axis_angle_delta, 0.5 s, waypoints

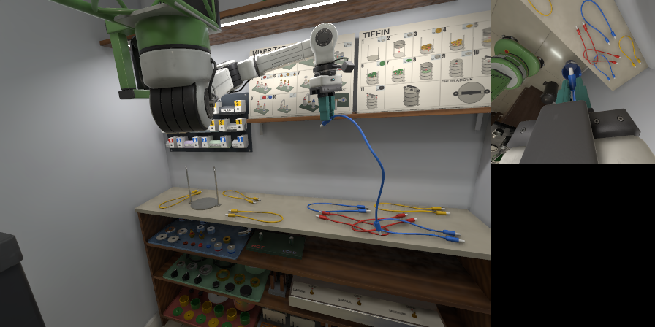R 678 -292 418, 1 -7 -100, 81 -59 5, 14. Base. Camera -95 -295 476, 90 34 -26, 34 -94 -7

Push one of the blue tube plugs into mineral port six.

position: -2.2 7.1 2.0; rotation: -0.73 0.04 -0.68 33.8; gripper: 0.0
base: 0.0 0.0 0.0
